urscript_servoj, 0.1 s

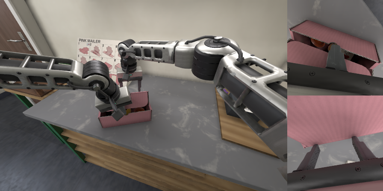R joints 98 6 -104 54 -79 81 47, 576 -41 894, 8 1 -100, 1 100 1, 76. L joints 107 24 -108 109 -93 60 88, 432 7 892, 25 -22 -94, 1 97 -22, 0. Torso joints 333. Base. Head -11 39. Camera 123 -17 1218, 76 -15 -63, -20 -98 0
servoj([1.7086, 0.1082, -1.8080, 0.9357, -1.3839, 1.4135, 0.8121]) # right
rq_move(79) # right
servoj([1.8602, 0.4145, -1.8871, 1.9056, -1.6285, 1.0552, 1.5390]) # left
rq_move(255) # left
set_torso([0.333])
set_base([0.000, 0.000, 0.0000])
set_head([-0.2001, 0.6795])

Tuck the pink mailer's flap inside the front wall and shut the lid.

servoj([1.6957, 0.1085, -1.8158, 0.9331, -1.3836, 1.4148, 0.8113]) # right
servoj([1.8553, 0.4056, -1.9153, 1.8899, -1.6404, 1.0291, 1.5386]) # left
set_torso([0.331])
set_base([0.000, 0.000, 0.0001])
set_head([-0.1981, 0.6799])
